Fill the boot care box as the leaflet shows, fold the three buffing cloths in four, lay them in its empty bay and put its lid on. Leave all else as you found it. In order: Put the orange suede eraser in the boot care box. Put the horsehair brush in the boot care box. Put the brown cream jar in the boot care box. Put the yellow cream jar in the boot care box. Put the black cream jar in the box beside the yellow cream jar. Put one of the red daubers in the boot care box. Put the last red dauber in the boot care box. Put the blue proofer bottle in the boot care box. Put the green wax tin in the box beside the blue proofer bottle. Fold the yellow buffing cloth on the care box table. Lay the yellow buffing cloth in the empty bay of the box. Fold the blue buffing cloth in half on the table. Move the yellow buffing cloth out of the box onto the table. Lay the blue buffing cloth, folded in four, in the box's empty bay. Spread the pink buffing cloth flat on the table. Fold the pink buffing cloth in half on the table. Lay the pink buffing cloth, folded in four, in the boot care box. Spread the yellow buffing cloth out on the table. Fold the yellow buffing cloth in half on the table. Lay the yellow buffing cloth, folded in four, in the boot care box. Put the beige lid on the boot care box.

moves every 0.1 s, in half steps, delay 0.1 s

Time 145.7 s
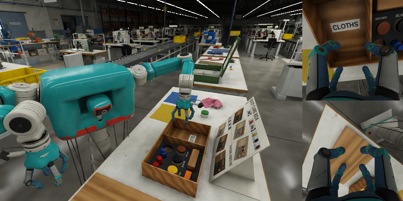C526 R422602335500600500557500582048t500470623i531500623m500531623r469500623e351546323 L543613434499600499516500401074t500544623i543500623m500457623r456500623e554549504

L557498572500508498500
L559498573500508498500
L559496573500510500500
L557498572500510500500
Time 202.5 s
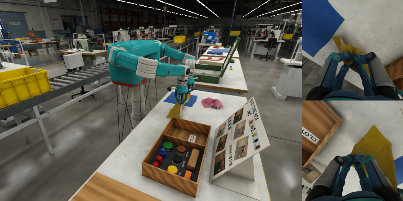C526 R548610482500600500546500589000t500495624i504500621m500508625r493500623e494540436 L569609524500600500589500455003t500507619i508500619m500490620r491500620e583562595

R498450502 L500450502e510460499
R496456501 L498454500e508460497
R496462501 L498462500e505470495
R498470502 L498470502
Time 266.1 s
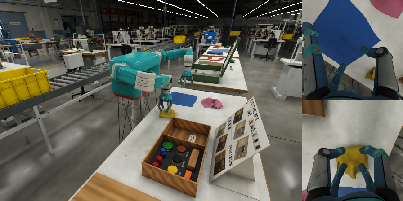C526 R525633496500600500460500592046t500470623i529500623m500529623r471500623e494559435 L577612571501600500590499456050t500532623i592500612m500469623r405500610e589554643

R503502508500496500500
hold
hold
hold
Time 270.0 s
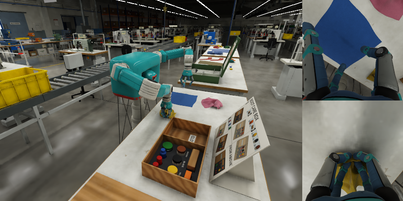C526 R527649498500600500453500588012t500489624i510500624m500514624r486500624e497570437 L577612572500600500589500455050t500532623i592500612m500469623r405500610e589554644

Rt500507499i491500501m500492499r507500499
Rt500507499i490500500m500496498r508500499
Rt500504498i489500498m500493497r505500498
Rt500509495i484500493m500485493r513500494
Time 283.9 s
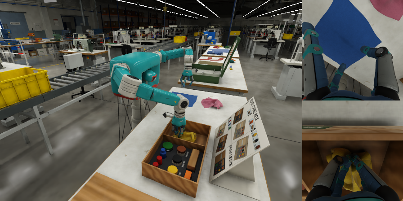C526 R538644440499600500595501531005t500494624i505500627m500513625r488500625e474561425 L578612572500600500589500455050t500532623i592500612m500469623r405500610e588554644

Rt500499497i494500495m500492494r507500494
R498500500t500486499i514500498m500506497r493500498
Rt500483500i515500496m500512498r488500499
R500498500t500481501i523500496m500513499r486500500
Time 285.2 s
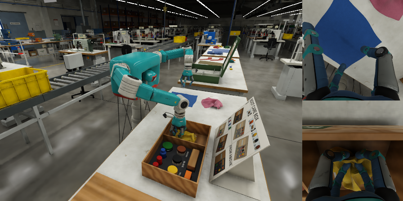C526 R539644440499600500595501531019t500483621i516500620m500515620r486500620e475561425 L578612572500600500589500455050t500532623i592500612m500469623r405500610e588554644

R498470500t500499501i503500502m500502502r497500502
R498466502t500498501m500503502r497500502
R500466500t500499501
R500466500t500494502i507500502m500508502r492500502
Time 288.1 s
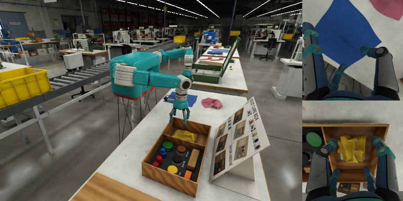C526 R539618440499600500595501531112t500436626i577500621m500561626r424500622e470548425 L578612572500600500589500455050t500532623i592500612m500469623r405500610e588554644

Rt500491497i514500491m500511497r486500492
Rt500495498i508500494r489500492
Rt500496499i508500494
Rt500499500r494500495
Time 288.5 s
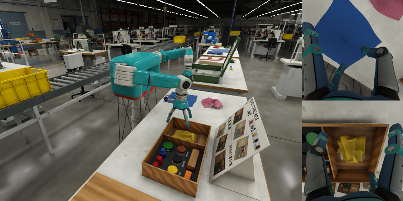C526 R539618440499600500595501531126t500427623i593500611m500573623r406500611e470548425 L578612572500600500589500455050t500532623i592500612m500469623r405500610e588554644

R497496504500498500500t500510500m500492500 Lt500501500m500499500
R497496508500494500500t500513500m500488500
R498494514500488498500t500511500m500489500 L500498502500502500500
R499492522500484498500t500508499m500490499 Lm500499500
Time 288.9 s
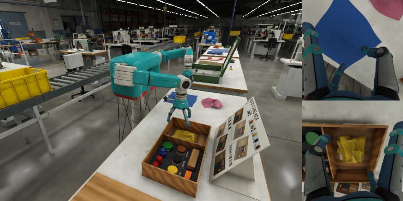C526 R539617441500600500594500535110t500438623i595500610m500562624r405500610e470548425 L578612572500600500589500455052t500533623i592500612m500468623r405500610e588554644

R498492530500480500500t500507500m500490500 L502498502500502500500
R499490536500474500500t500506500m500489500 L502498502500504500500
R498490542500468500500t500506500m500489500 L502500502500504500500
R498488546498466500500t500506500m500489500 L502500502500504500500
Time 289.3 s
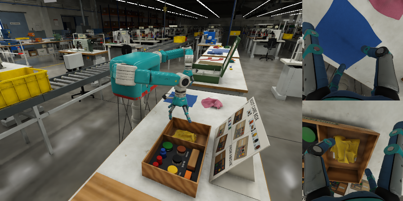C526 R539616449500600500585500552091t500446623i595500610m500550624r405500610e472548426 L578613572500600500588500453052t500533623i592500612m500467623r405500610e588555645

R499488548498466500500t500507500m500489500 L502500502500504500500
R500488546500466500500t500507500m500488500 L501498504500506500500
R498488546500466500500t500508500m500489500 L501498504500506500500
R498488546500466500500t500508500m500495500 L502500502500506500500
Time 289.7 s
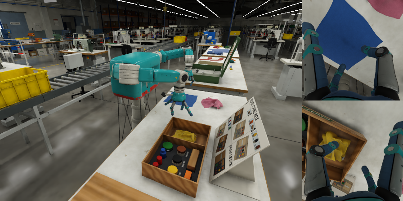C526 R539614457500600500571500570072t500453623i595500610m500539624r405500610e475547427 L579613573500600500586500450052t500533623i592500612m500467623r405500610e588555645

R499488548500466500500t500510500m500496500e521494509 L504500503500506500500
R499490548500466500500t500501500m500497499e523490511 L503500505500508500500
R497492548500466500500t500504499i500500499m500490498r500500499 L503500505500508500500
R497492548500466500500t500505500i502500498m500499500r499500499 L503502505500508500500
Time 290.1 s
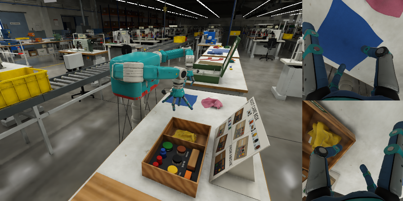C526 R539612469500600500548500588058t500461623i594500610m500532623r405500610e480545429 L580614574500600500583500445052t500533623i592500612m500467623r405500610e588555646

R497494550500466500500t500505500i502500498 L506500503500508500500
R498496556500466500500t500504500 L507500505500510500500
R497498562500466498500t500502500i502500498r497500497 L507500505500510500500
R495498564500466498500 L505500505500510500500
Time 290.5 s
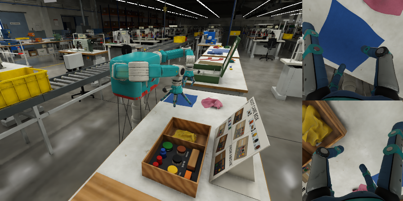C526 R539612481500600500524500597053t500466623i594500611m500532623r406500610e487546432 L582614574500600500579500439052t500533623i592500612m500467623r405500610e588556647

R495500562500466500500 L503500505500510498500
R495502564500466500500r497500497 L505500505500508498500
R495504564500466500500i502500498 L505502505500508500500
R495504564502466500500e540498532 L503502505500508500500
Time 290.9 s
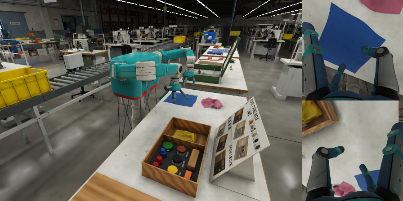C526 R538613495500600499498501600052t500467623i593500612m500533623r406500611e495547438 L583615575500600500575500434052t500533623i592500612m500467623r405500610e588556648

R497502562502466500500e540498534 L503500505500508500500
R497502562500466500500i502500498 L504498503500506500500
R495502562500466500500 L504498503500506500500
R495502564500466500500i502500498 L502500502500506500500
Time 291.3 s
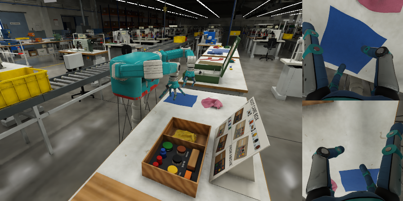C526 R538614508500600500472500596052t500467623i591500613m500533623r406500611e504547446 L584615576500600500571500430052t500533623i592500612m500467623r405500610e587556648

R495502564500466500500i502500498 L502500502500506500500
R495504564500466500500 L502498502500504500500
R495504562500468500500 L502498502500504500500
R496502558500470498500i504500497 L502498502
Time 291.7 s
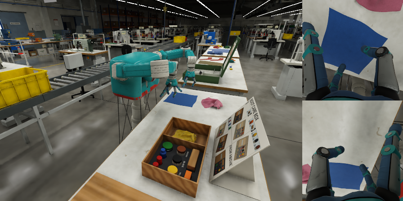C526 R537615522500600500449500586052t500467623i590500614m500533623r406500611e513548455 L585616576500600500569500427052t500533623i592500612m500467623r405500610e587556649

R497500550500472498500 L500498502500502500500
R496500542500478500500 L500498502500504500500
R498500532500484500500i503500497
R497500522500488500500i503500497
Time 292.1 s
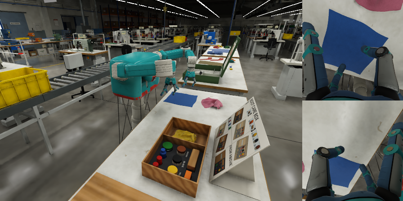C526 R537616530500600500436500577052t500467623i593500611m500533623r406500610e517549461 L585616576500600500567500426052t500533623i592500612m500467623r405500610e587556649

R498498512500492500500i503500497
Ri502500498
hold
hold
R498498502i502500498 L500498502 B500499504
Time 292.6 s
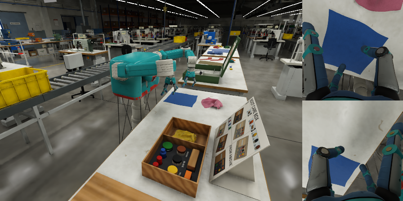C526 R537616532500600500432500574052t500467623i592500612m500533623r406500610e518550464 L585616576500600500567500426052t500533623i592500612m500467623r405500610e587556649

Ri502500498 B503499515
Ri502500498 B506500533
R500498502 L499498504 B509500551
R501498504 B511502562
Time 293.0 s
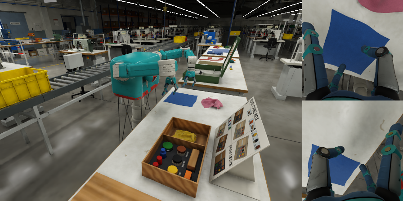C526 R540616535500600500428500570052t500467623i591500613m500533623r406500610e528550466 L586616582500600500571500430052t500533623i592500612m500467623r405500610e582556656

B512504568
B513505570
L498498502 B513508560
L500498500 B512510548
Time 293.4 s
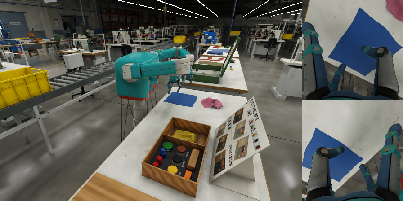C526 R549616546500600500415500553052t500467623i590500614m500533623r406500610e552550477 L583616602500600500585500447052t500533623i592500612m500467623r405500610e564556674

B509512531
B506514514
R497496495 L497496495 B503515504
R494496499
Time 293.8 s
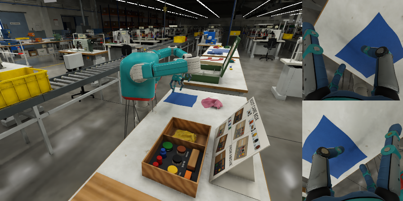C526 R554616551500600500411500545052t500467623i590500614m500533623r406500610e560550480 L583616610500600500589500455052t500533623i592500612m500467623r405500610e559556678

hold
hold
hold
L500498500
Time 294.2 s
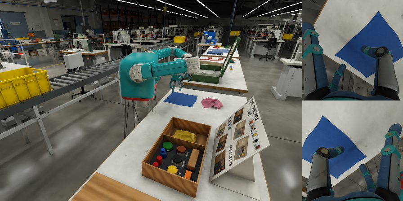C526 R552616551500600500411500545052t500467623i590500614m500533623r406500610e559550480 L582616609500600500589500454052t500533623i592500612m500467623r405500610e559557678

hold
hold
hold
hold
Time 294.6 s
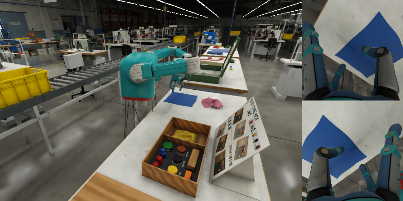C526 R553616551500600500411500545052t500467623i590500614m500533623r406500610e559550481 L582616610500600500589500455052t500533623i592500612m500467623r405500610e558557678

R502506500 L500506498 B500500500
R504518503 L500516498
R501530506 L496530497
R508542503 L503544492
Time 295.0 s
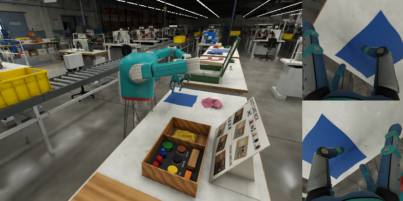C526 R552618552500600500410500544052t500467623i590500614m500533623r406500610e559551482 L581618610500600500589500455052t500533623i592500612m500467623r405500610e557558678

R514558504 L508558489
R511564506500502500500 L502562488
R507560507 L499558492
R507554505 L501552492
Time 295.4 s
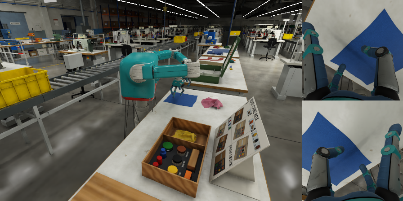C526 R555632553500600500411500545052t500467623i590500614m500533623r406500610e561561484 L582632607499600500589501455052t500533623i592500612m500467623r405500610e561566675

R506548503 L501546496
R502542502 L498540498
R498538502 L496536499
R500532502 L498532502
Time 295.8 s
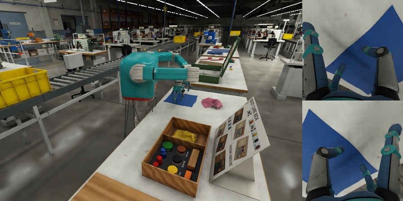C526 R557641553500600500411500545052t500467623i590500614m500533623r406500610e561566485 L583641606499600500589501455052t500533623i592500612m500467623r405500610e562571674

R500524502 L497524504
R500514502 L498514502
R498510500 L498508500
R498508500 L498508500
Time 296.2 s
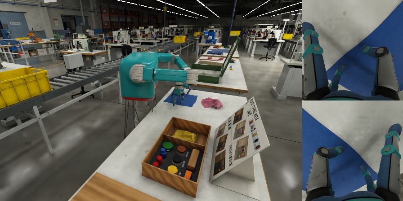C526 R557647554500600500411500546052t500467623i590500614m500533623r406500610e561570486 L583647606500600500589500455052t500533623i592500612m500467623r405500610e562575673

R498508500 L498508500
R498508500 L498506500
L498502500
hold
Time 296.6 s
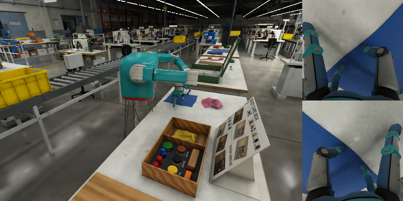C526 R557649554500600500411500545052t500467623i590500614m500532623r406500610e561572486 L583649606500600500589500455052t500533623i592500612m500467623r405500610e562575673

hold
Rt500505500i506500495m500495500r498500498 Lt500495500m500505500
hold
Rt500505500 Lt500495500
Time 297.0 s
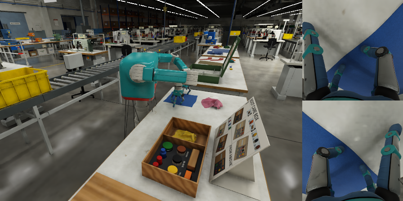C526 R557649554500600500411500545048t500469623i592500612m500531623r406500610e561572486 L583649606500600500589500455049t500531623i592500612m500469623r405500610e562576673

Rt500505500m500495500 Lt500495500m500505500
Rt500505500m500496500 Lt500495500
Rt500505500m500496500 Lt500495500m500504500
Rt500505500m500496500 L500500502500500500500t500495500m500504500
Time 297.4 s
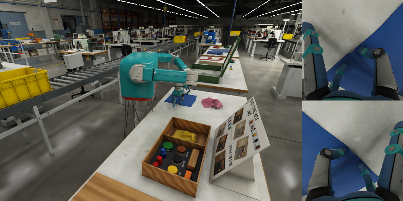C526 R557650553500600500411500546039t500474623i596500609m500526623r406500611e561572486 L583649606500600500589500455039t500526623i592500612m500473623r405500610e562576673

Rt500505500m500496500 Lt500495500m500504500
Rt500505500m500496500 L498500502t500495500m500504500
Rt500505500m500496500 Lt500495500m500504500
Rt500505500m500496500 Lt500495500m500504500
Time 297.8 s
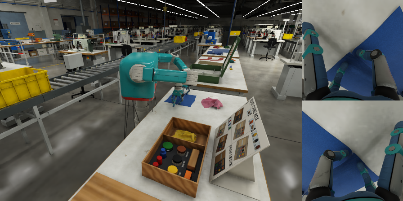C526 R557650553500600500411500546027t500481623i596500609m500522623r406500611e561572486 L583649606500600500589500455028t500519623i592500612m500478623r405500610e562576673

Rt500505500m500496500 Lt500495500m500504500
Rt500504500m500496500 Lt500496500m500504500
Rt500505500m500496500 Lt500496500m500504500
Rt500504500m500496500 Lt500496500m500504500
